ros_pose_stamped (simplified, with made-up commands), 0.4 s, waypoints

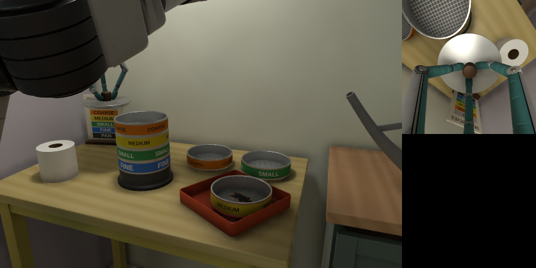R 545 53 220, 0 0 -100, -18 98 0, 21, tips 0 -17 199, 17 10 199, -13 7 199. Base. Camera -246 -472 385, 91 28 -30, 29 -96 -1
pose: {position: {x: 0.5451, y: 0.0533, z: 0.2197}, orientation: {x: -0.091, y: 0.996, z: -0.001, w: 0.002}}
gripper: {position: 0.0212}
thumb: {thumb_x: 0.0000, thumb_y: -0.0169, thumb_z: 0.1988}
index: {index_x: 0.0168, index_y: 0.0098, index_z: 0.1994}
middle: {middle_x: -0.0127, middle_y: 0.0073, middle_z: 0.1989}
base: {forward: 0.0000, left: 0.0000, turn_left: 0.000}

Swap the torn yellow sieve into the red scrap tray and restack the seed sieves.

pose: {position: {x: 0.5078, y: -0.0310, z: 0.2297}, orientation: {x: -0.091, y: 0.996, z: -0.001, w: 0.001}}
gripper: {position: 0.0068}
thumb: {thumb_x: 0.0000, thumb_y: -0.0010, thumb_z: 0.1938}
index: {index_x: -0.0041, index_y: -0.0030, index_z: 0.1905}
middle: {middle_x: 0.0071, middle_y: -0.0045, middle_z: 0.1901}
base: {forward: 0.0002, left: -0.0002, turn_left: 0.000}
